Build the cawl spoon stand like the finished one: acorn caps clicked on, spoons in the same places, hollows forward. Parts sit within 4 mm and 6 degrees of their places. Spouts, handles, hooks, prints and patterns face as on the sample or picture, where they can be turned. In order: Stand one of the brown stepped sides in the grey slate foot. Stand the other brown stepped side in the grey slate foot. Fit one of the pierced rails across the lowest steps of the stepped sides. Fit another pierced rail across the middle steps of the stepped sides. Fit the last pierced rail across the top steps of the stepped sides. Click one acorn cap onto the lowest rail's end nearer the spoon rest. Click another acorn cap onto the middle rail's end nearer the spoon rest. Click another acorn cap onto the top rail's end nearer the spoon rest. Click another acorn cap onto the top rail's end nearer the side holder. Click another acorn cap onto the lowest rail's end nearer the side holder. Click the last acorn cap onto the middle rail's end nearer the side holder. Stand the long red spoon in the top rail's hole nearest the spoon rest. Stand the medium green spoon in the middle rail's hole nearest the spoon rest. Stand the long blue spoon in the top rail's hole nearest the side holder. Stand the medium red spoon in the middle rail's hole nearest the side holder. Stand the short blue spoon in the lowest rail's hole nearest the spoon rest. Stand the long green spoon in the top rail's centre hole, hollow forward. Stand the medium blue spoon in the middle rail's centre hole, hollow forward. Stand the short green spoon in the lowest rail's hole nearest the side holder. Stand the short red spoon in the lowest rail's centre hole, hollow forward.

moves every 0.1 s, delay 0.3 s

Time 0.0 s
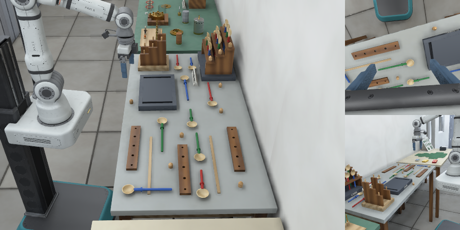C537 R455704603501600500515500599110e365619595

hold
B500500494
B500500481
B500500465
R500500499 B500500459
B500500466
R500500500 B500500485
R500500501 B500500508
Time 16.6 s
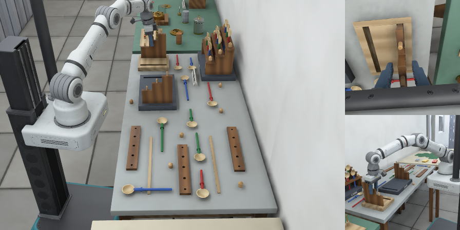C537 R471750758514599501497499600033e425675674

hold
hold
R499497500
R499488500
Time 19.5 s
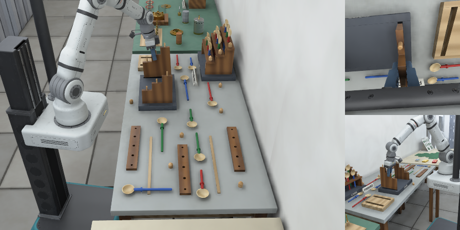C537 R478743699519598501496499600014e420635635

R497504500500500501500
R501506500500500503500
R503507500500500504500
R503507500500500503500
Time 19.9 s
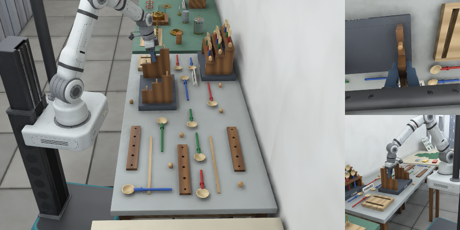C537 R477745699520598502496499600014e420635635

R502505500500500502500
R502504500
hold
R500501499
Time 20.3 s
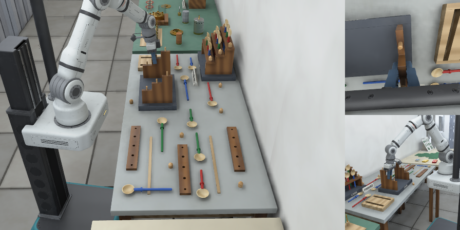C537 R478748699515599502496499600014e422637637

hold
hold
R500501500500500500512
hold
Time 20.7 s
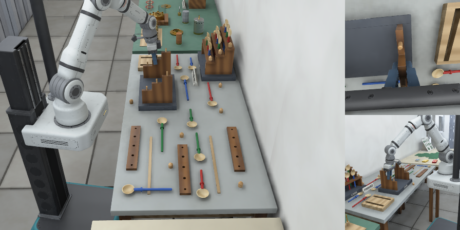C537 R479749699514599502496499600014e423637637

hold
hold
R500498500
R498487500
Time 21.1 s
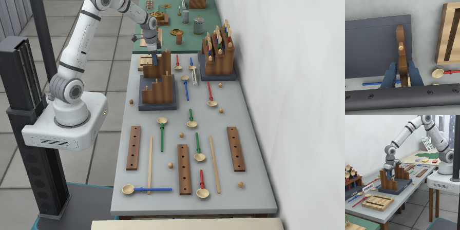C537 R479749699514599502496499600026e423637637

R497474499500501500500
R495460496500505501500
R493454491500510503500
R492463475500513504500
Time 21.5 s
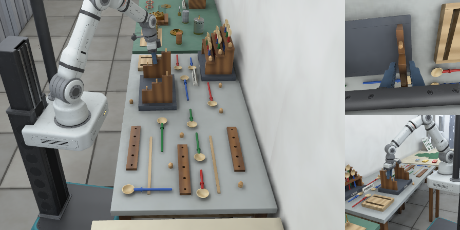C537 R478745699514599502496499600026e423637637

R492479458500514505538
R492494448500515505500
R493504447500515505500
R493508447501515505500
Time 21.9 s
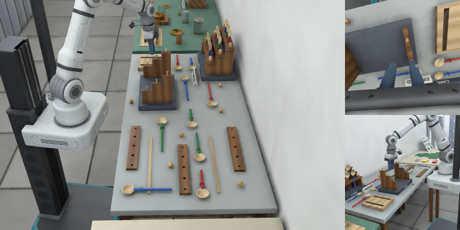C537 R475729688509600500514498599028e416629624

R493508446501516505500
R493508446501516504500
R493508446501515504500
R493508447502515504500
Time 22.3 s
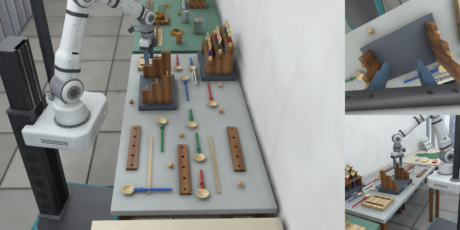C537 R472731665502600501536498593064e411624612

R493508447502515504500
R494508447502515504500
R494508448502515504500
R494508448502515504500
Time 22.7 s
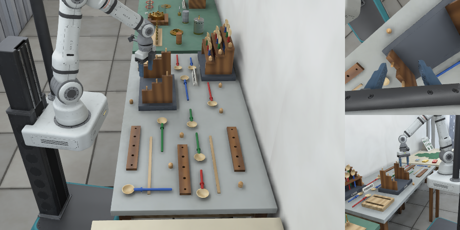C537 R469735642496600504557498582064e406621602

R494508447502515503500
R494508447503515503500
R494507448503515503500
R495507448503515503500
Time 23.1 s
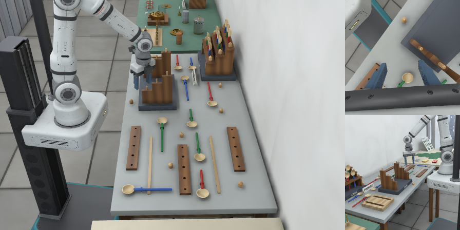C537 R466738619492599510574499568064e402620595

R495508448503515503500
R496508448503515502500
R496508448503515502500
R496508447503515502500
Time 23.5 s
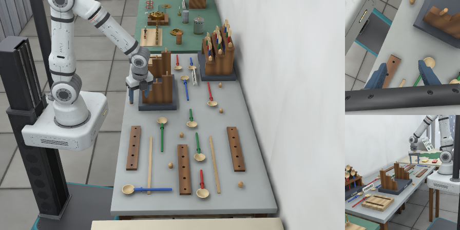C537 R464741600491598517586499552064e401620592

R496508447504515502500
R496509447504515501500
R497513450504515501500
R498525460503514501500
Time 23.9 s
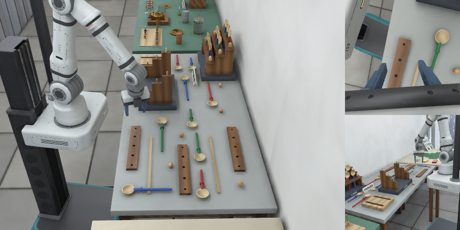C537 R462745577493597524595499531064e404621586

R499537472503514501500
R500537487502510501500
R500529497501505500500
R500516502500502500500
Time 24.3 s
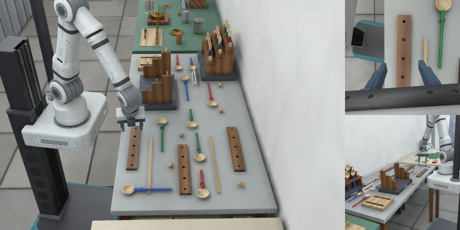C537 R460755557499595533600499506064e416625571

hold
hold
hold
hold
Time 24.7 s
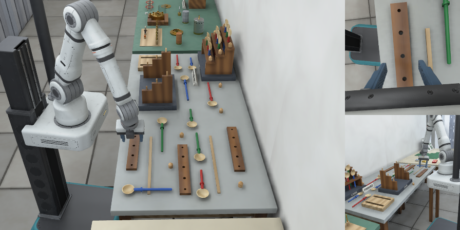C537 R460764556500594534600500501064e421629566

R500510503
R500519507
R500525509
R500525509
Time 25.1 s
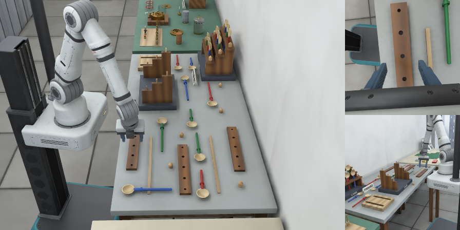C537 R460764556500594534600499501064e421629566

R500522508
R500516506
R499509503
hold
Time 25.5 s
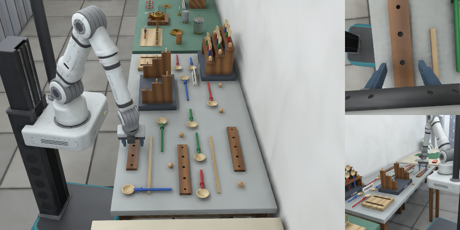C537 R460774560500594534600500501064e429633562

R500500500
R501499500500500500460
R500499500500500500460
R500500500500500500460
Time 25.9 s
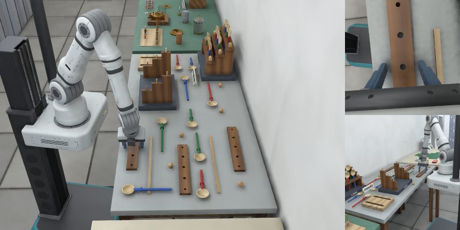C537 R460778561500594534600500501064e433635560

R500500500500500500460
R500500500500500500460
R500500500500500500490
R500498500500500500490
